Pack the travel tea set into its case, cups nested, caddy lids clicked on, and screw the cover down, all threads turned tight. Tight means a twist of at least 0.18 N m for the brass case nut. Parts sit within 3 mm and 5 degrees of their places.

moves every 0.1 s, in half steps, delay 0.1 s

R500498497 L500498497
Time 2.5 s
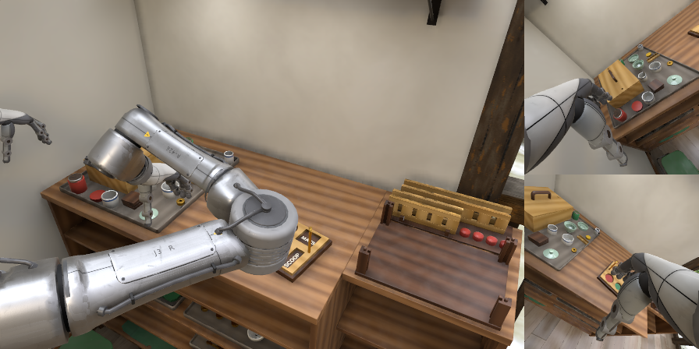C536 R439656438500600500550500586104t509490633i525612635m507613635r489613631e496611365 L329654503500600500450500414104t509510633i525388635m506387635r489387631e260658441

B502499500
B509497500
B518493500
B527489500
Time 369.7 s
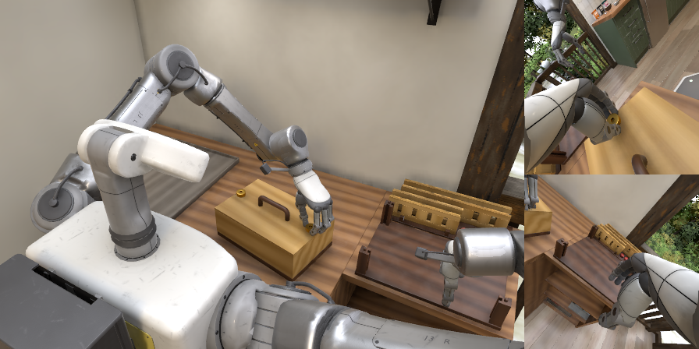C536 R593676393500600500542500591070t512508634i525594636m506594635r489594631e573593290 L529689454500600500440500580018t516467634i525432635m507432635r489436631e446588476

L498496496500502500500t500462482
Lt500462482
Lt500462482
L498496496500502500500t500462482
L498496496500514500500t500462482
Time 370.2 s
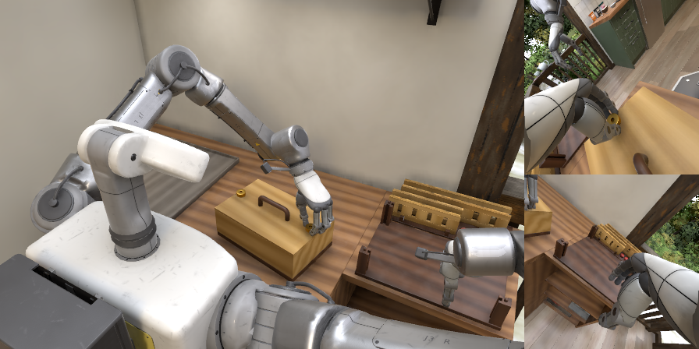C536 R593676392500600500542500591070t512508634i525594636m506594635r489594631e573593290 L529689454500600500441500581018t516467634i525432635m507432635r489436631e446588476

L498496496500528500500t500462482
L498496496500534500500t500462482
L498496496500532500500t500462482
L498496496500520500500t500462482
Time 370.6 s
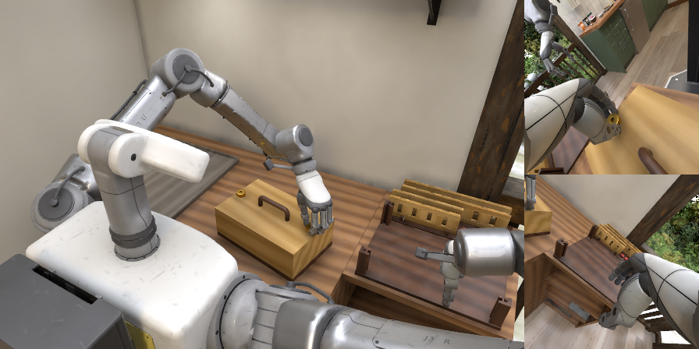C536 R594676392500600500542500591070t512508634i525594636m506594635r489594631e573593290 L529689454500600500455500589018t516467634i525432635m507432635r489436631e449590475

Lt500462482
Lt500462482
Lt500462482
Lt499472489i498514495m499510496
Lt499492498i500504499m500503499
L497496494500492500500t500501500i500499500m500499500e494504506
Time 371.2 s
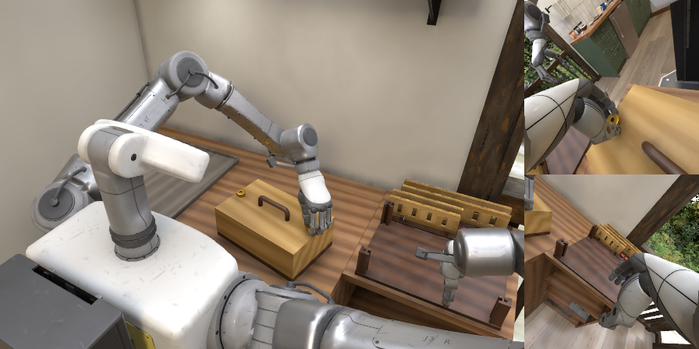C536 R593676392500600500542500591070t512508634i525594636m506594635r489594631e573593290 L529689454500600500463500593019t516467634i525432635m507432635r489436631e451591474

L498498496500454500500r500499500e468494516
L497498497500418500500i500499500m500499500r500498500
L497496497499398499500t500499499i500499500m500498500
L497496497501394499500t500501499i500496500m500496500r500496500
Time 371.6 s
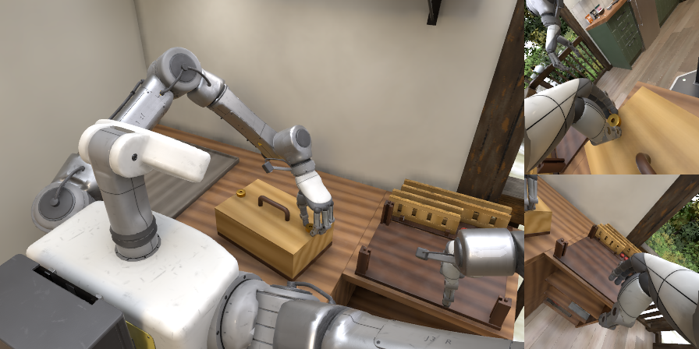C536 R594676392500600500542500591070t512508634i525594636m506594635r489594631e573593290 L529689454499600500437499578024t515471634i525431635m507431635r489435631e445589477

L499498499501396499500t500503499i500495500m500495500r500493500
L497498500501396499500m500497500r500492500
L497500500500396500500t500502500i500499500r500494500
L496498502501404499500t500500501
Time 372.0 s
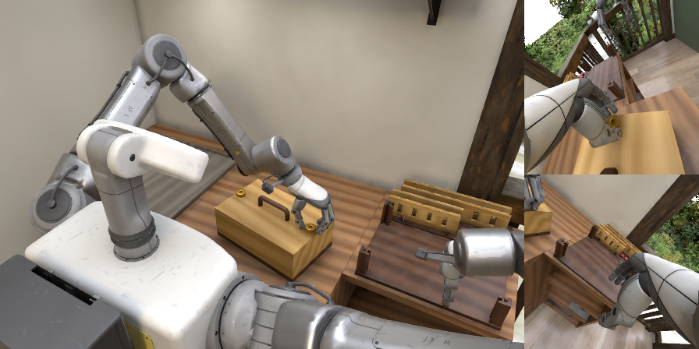C536 R593676392500600500542500591070t512508634i525594636m506594635r489594631e573593290 L529688454500600500401500515031t515473633i525426635m507426635r489429631e439582475

L494498500503440500500t500499501
hold
hold
hold
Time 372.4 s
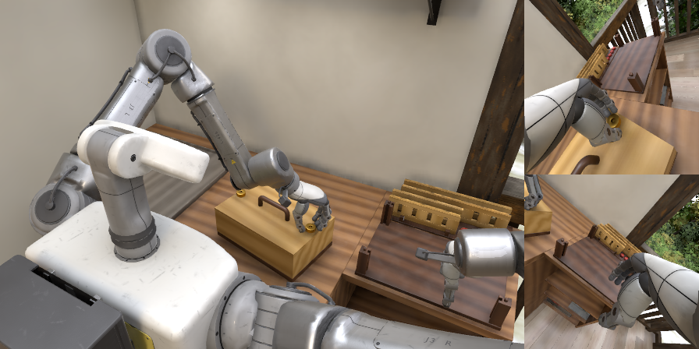C536 R594676392500600500542500591070t512508634i525594636m506594635r489594631e573593290 L529688454499600500405499470030t515473634i525427635m507426635r489426631e443578471

Lt500498500m500502500r500502500
Lt501495500i500503501m500505500r500505500
Lm500505500r500505500
Lt501495500i500504500m500505500r500505500
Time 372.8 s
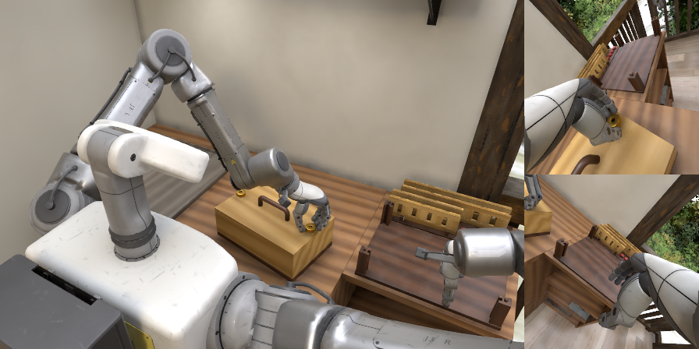C536 R593676392500600500542500591070t512508634i525594636m506594635r489594631e573593290 L529688454499600500405499470027t515471634i525427635m507428635r489428631e443578471

Lt500501500i500506500m500501500r500505500
Li500506500r500505500
Lt501490497i499505498m500504498r500504500
Lt503474492i498511495m500508497
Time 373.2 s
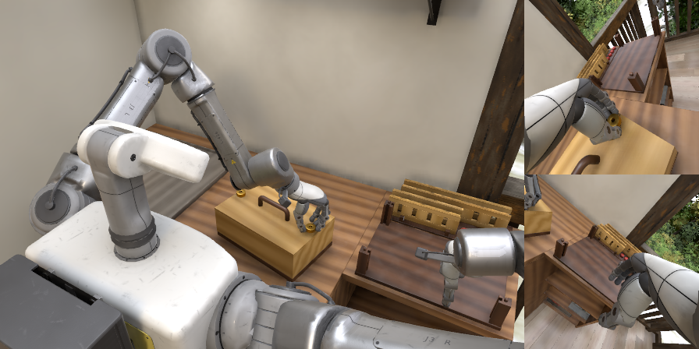C536 R593676392500600500542500591070t512508634i525594636m506594635r489594631e573593290 L529688454499600500405500470024t515471635i525431636m507430636r489434632e443578471

Lt504466487i498516493m500511496
Lt503470489m500509497
L499498499499502499500t503471489m499510496
L500498500499514499500t503472489
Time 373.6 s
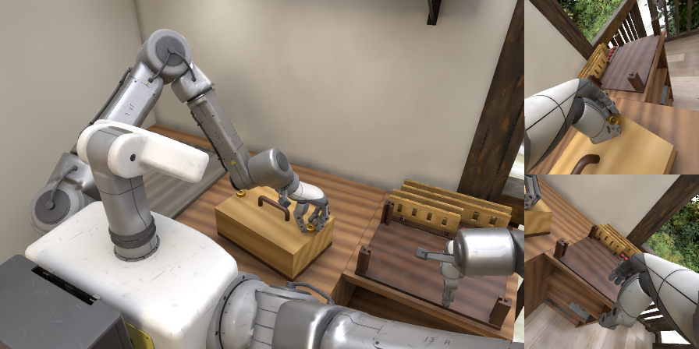C536 R593676392500600500542500591070t512508634i525594636m506594635r489594631e573593290 L529689454499600500405500470019t516467634i526432635m507431635r489436632e443578471

L500498500500528500500t503470488m499511496
L500498500500534500500t504466485i497518493m500511496
L500498500501534499500t504462483i496521492m500512495
L500498500499534499500t505460481i496522491
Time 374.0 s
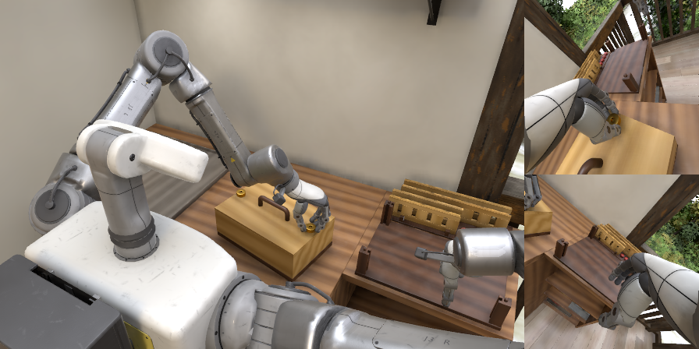C536 R593676392500600500542500591070t512508634i525594636m506594635r489594631e573593290 L529689454499600500401499486019t516467634i526432635m506432635r489436632e441580473

L500498500499536499500t505461481
L500498500500536500500t505460481
L499498499500532500500t505461481
L500498497500520500500t504461481
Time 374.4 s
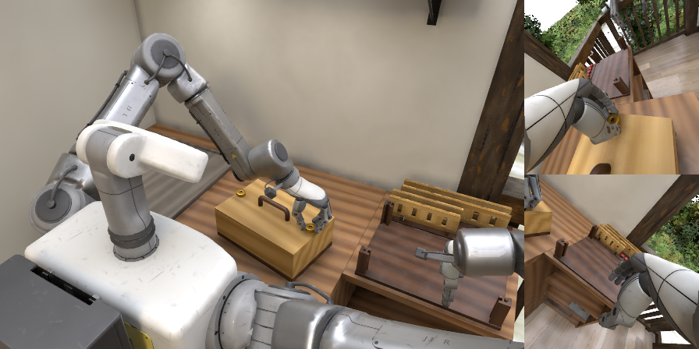C536 R593676392500600500542500591070t512508634i525594636m506594635r489594631e573593290 L529689454500600500401500510018t516466634i525432635m506432635r489436632e439582476

Lt504461481
Lt504461481
Lt504461481
L501498499499504499500t504461481
L501498499499516499500t504461481
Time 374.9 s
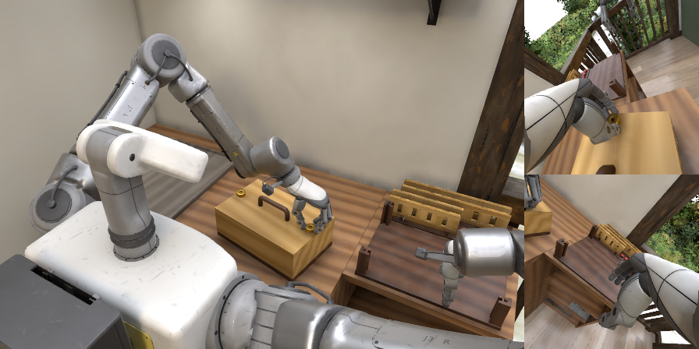C536 R593676392500600500542500591070t512508634i525594636m506594635r489594631e573593290 L529689454500600500402499519018t516466634i525432635m506432635r489436632e439582476

L500496497500528500500t504461481
L500498497500534500500t504461481
L500498497500532500500t504461481
L500496497500520500500t504461481
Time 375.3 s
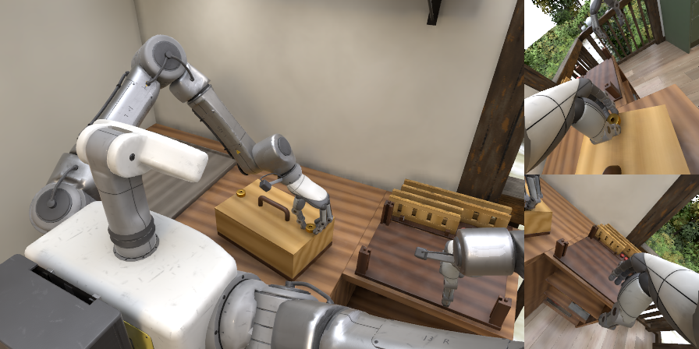C536 R593676393500600500542500591070t512508634i525594636m506594635r489594631e573593290 L529689454500600500406500535018t516467634i525432635m506432635r489436632e439583476

Lt504461481
Lt504461481
L500498497t504461481
L500498497499504499500t503461481
L500496497499516499500t503461482
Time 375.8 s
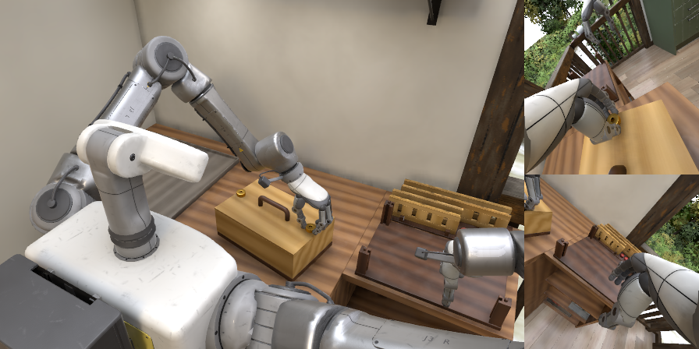C536 R593676392500600500542500591070t512508634i525594636m506594635r489594631e573593290 L529689454499600500409499542018t516467634i525432635m506432635r489436632e440584476

L500498497500528500500t503461482
L500498497500534500500t503461482
L500496497500532500500t503461481
L500498497500520500500t503461481
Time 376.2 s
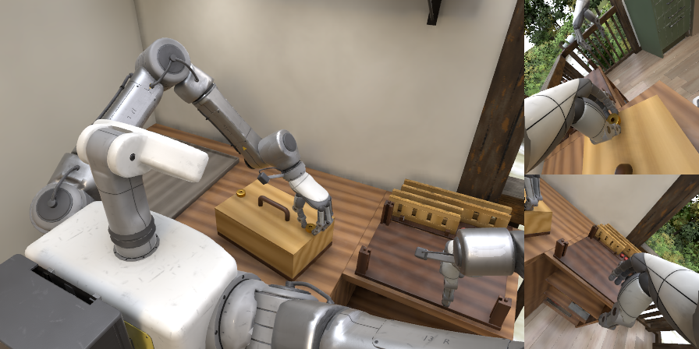C536 R593676392500600500542500591070t512508634i525594636m506594635r489594631e573593290 L529689454500600500417500556018t516467634i525432635m506432635r489436632e441585476

Lt503461481
Lt503461481
Lt503461482
L500498497500506500500t503461482
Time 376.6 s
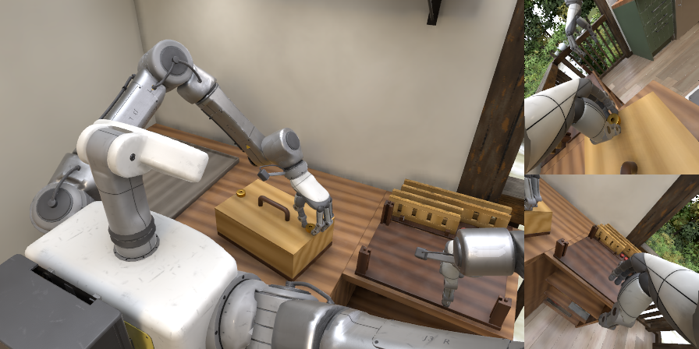C536 R593676392500600500542500591070t512508634i525594636m506594635r489594631e573593290 L529689454500600500422500563018t516467634i525432635m506432635r489436632e442585476

L500496497500518500500t503461482
L500498497499530499500t503461481
L500498497499534499500t502461482
L498496496500532500500t502461481
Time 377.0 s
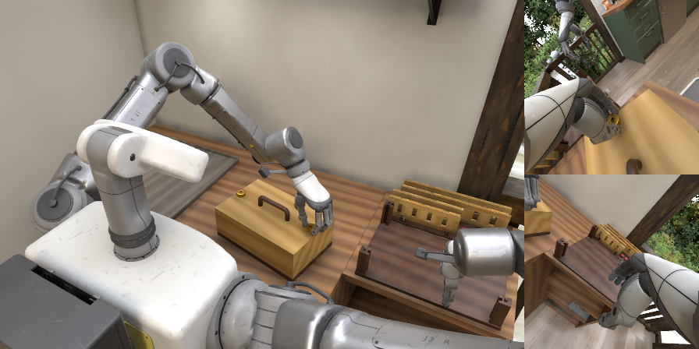C536 R593676392500600500542500591070t512508634i525594636m506594635r489594631e573593290 L529689454500600500432500573018t516467634i525432635m506432635r489436632e444587476

L500498494500522500500t502461482
Lt502461482
Lt502461481m501512495
Lt502461482
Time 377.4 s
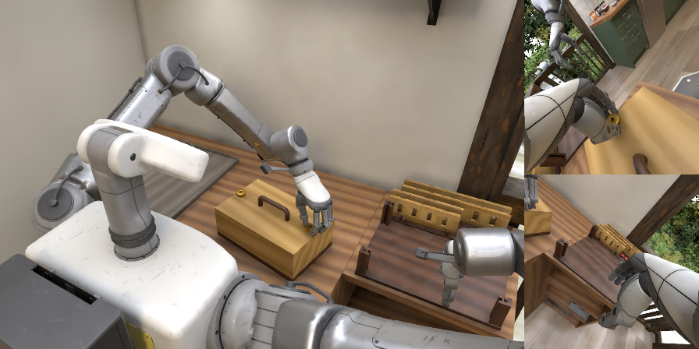C536 R593676393500600500542500591070t512508634i525594636m506594635r489594631e573593290 L529689454500600500441500580018t516467634i525432635m505432635r489436632e446588476

L498498496500504500500t502461482
L498498496500518500500t502461481
L498498496500530500500t502461482
L498498496500536500500t502461482
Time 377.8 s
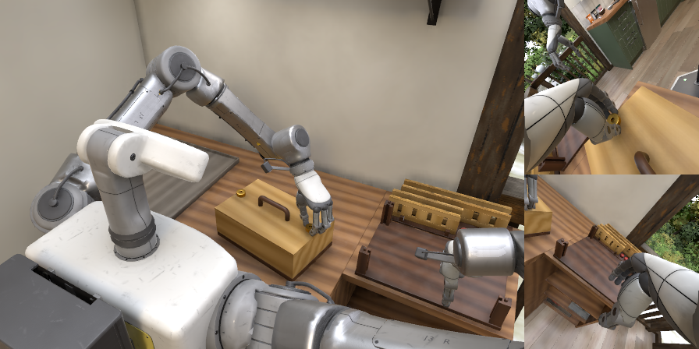C536 R593676392500600500542500591070t512508634i525594636m506594635r489594631e573593290 L529689454500600500446500584019t516467634i525432635m506432635r489436632e447589476

L497498494500534500500t502461481
L496498493499522501500t502461482m500510496
Lt502461481i497524490
Lt502461481
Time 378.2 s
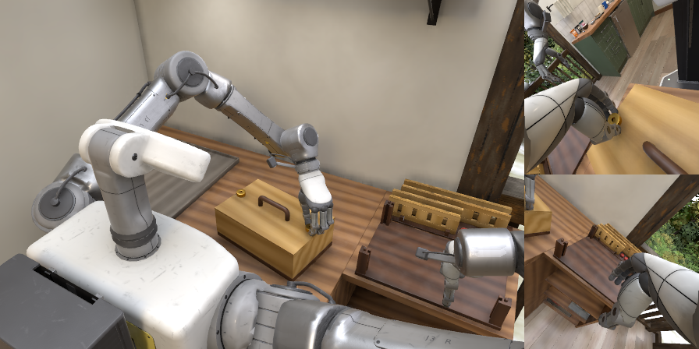C536 R594676392500600500542500591070t512508634i525594636m506594635r489594631e573593290 L529689455500600500462500593018t516467634i525431635m506433635r489436632e450591475

Lt501461482
L496496493500502500500t500471489i498517494m500507497
Lt500491498i499505499m500502499
L494498494500494500500t500501500i500499500m500499500
L496498493500456500500r500499500
L496498496500418500500t500500499i500498500m500499500r500498500
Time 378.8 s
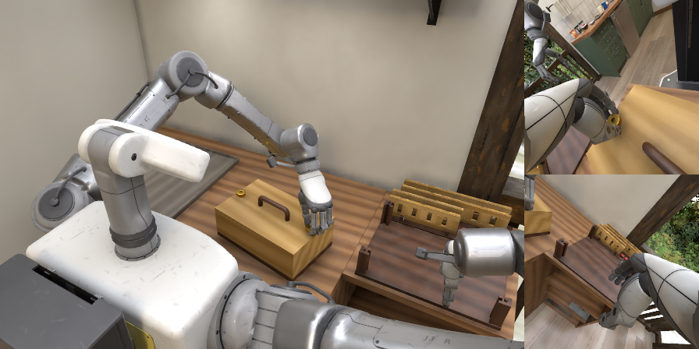C536 R593676392500600500542500591070t512508634i525594636m506594635r489594631e573593290 L529689454500600500461500592021t515469634i525431635m506432635r489436632e450591475

L496498499500400500500m500499500
L496498499499396499500t500500499i500496500m500497500r500496500
L497496497500396497500t499503500i500495500m500495500r500493500
L497496497501394499500i500497500m500496500r500491500
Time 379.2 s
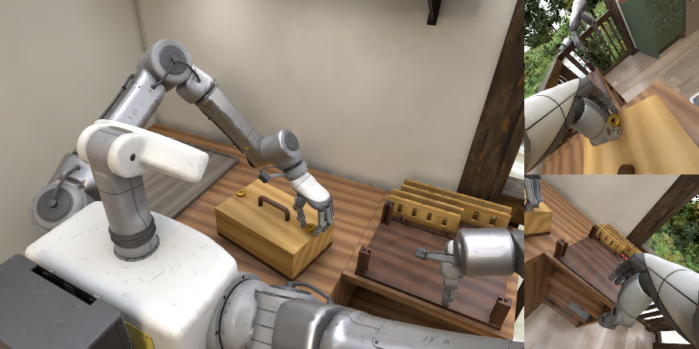C536 R593676392500600500542500591070t512508634i525594636m506594635r489594631e573593290 L529689454499600500413500550025t515471634i525429635m506430635r489434632e441585476

L497498500503394500500r500494500
L496498499501406499500t500500501e530480471
L494500500501442499500t500499500
hold
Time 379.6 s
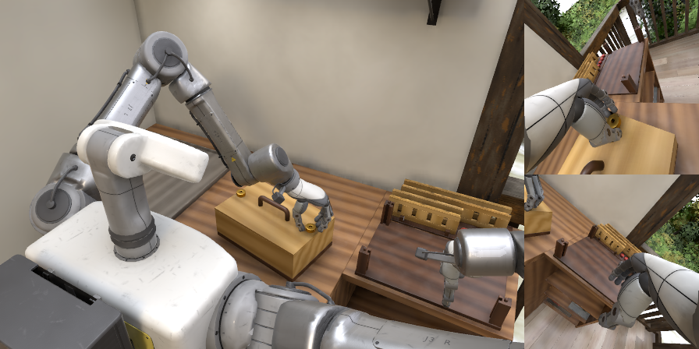C536 R594676392500600500542500591070t512508634i525594636m506594635r489594631e573593290 L529688454500600499402500479031t515473634i525426635m506426635r489426632e441580473

hold
hold
hold
hold
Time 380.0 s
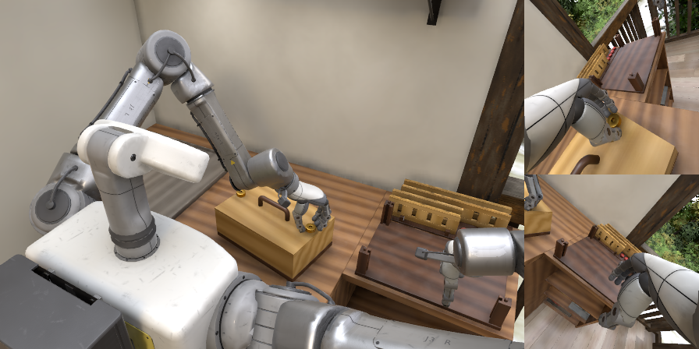C536 R593676393500600500542500591070t512508634i525594636m506594635r489594631e573593290 L529689454500600500405500470030t515472634i525426635m506426635r489426632e443579472

L498498496
L500498494500498500500
hold
L499498499500500500500
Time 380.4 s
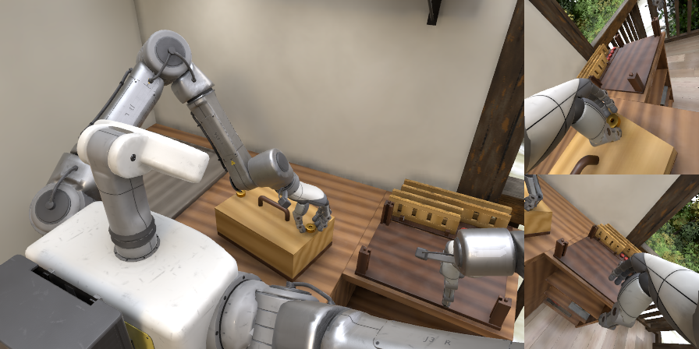C536 R593676392500600500542500591070t512508634i525594636m506594635r489594631e573593290 L529689454500600500405500470030t515472634i525426635m506426635r489426632e443579472

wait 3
L497498500
hold
hold
L497498500
hold
hold
L496498502
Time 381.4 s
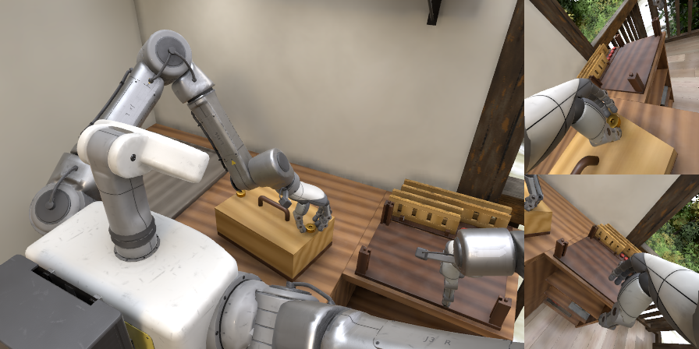C536 R593676392500600500542500591070t512508634i525594636m506594635r489594631e573593290 L529688454500600500405500470030t515472634i525426635m506426635r489426632e443579471

hold
L497498500
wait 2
Lt500499500i500502500m500502500r500503500
Lt501496500i500505500m500505500r500506500
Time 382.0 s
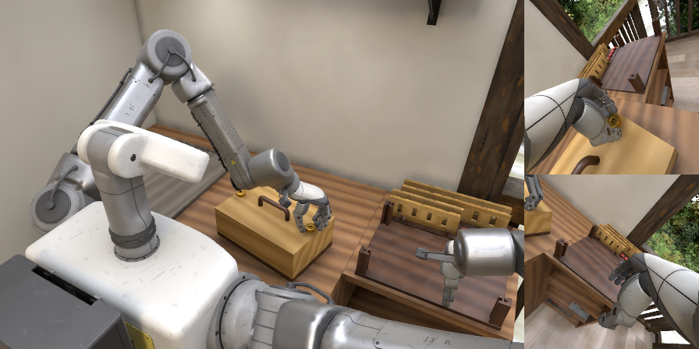C536 R593676392500600500542500591070t512508634i525594636m506594635r489594631e573593290 L529688454500600500405500470030t515472634i525426635m506426635r489426632e443579471

hold
Lt501496500i500505500m500505500r500506500
Lt500501500i500505500m500505500r500506500
Li500505500m500501500r500506500
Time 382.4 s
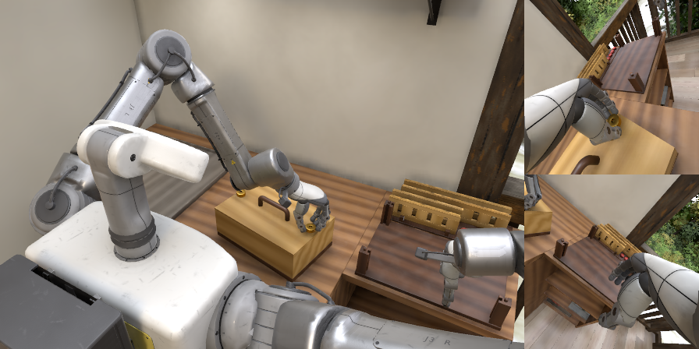C536 R593676392500600500542500591070t512508634i525594636m506594635r489594631e573593290 L529688454500600500405500470023t515470634i525431635m506431636r489433632e443579471

Lt501491498i499504499m500503499r500503500
Lt503474492i498511496m500506497
Lt504462485i497518492m500510495
Lt503470489i498515494m500509496
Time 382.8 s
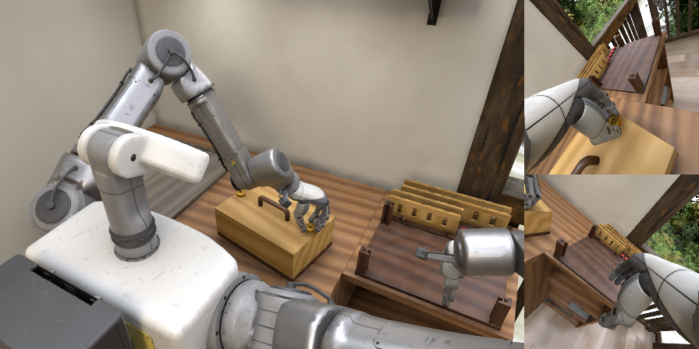C536 R593676392500600500542500591070t512508634i525594636m506594635r489594631e573593290 L529688454500600500405500470019t515468634i525433635m506432635r489437632e443579471

L499498499500504500500t503471489i498516494m500510496r500501500
L499498499500516500500t503472489
L499498499500526500500t503467487i497518493m500511496
L499498499500534500500t504464484i496520492m500512495
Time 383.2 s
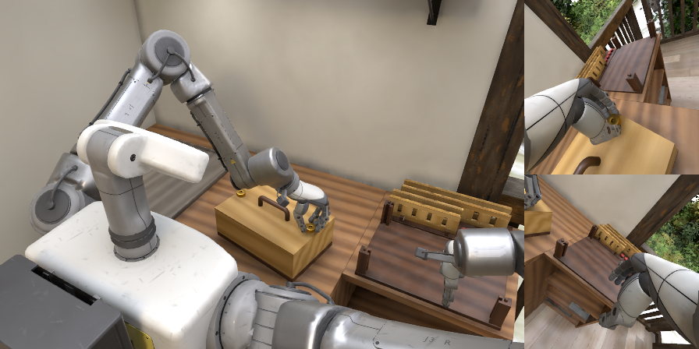C536 R593676392500600500542500591070t512508634i525594636m506594635r489594631e573593290 L529688454500600500403500477018t516468634i526434635m506433635r489438632e442579472

L499498499500536500500t505460482i496522491m500513495
L499498499500536500500t505460482
L499498499499536499500t505461481
L499498499499536499500t505461481m500513494
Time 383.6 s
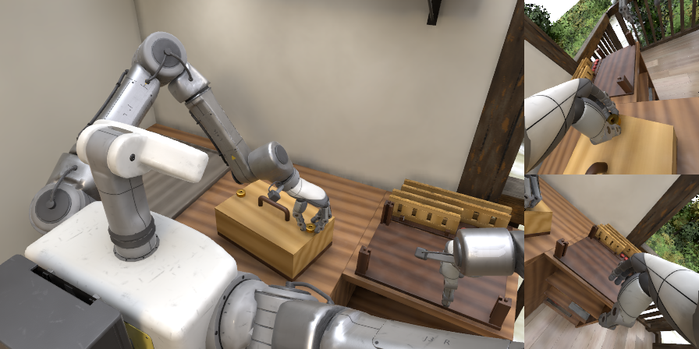C536 R593676392500600500542500591070t512508634i525594636m506594635r489594631e573593290 L529688454500600500400500500018t516467634i526433635m506433635r489438632e440581475

L499498501500534500500t504461482m500515494
L500498506500522500500t504462482i496518492m500516493
Lt504462482
Lt504462482m500517492
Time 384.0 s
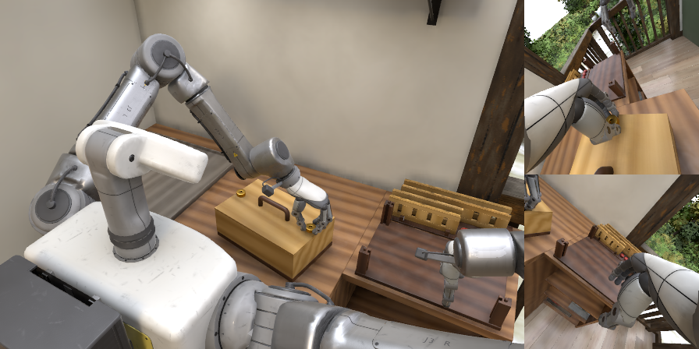C536 R593676392500600500542500591070t512508634i525594636m506594635r489594631e573593290 L529689453500600500402500519017t516467634i524436635m506431636r489438632e439582476

Lt504462482
Lt504462482
Lt504462482i499519492
Lt504462483
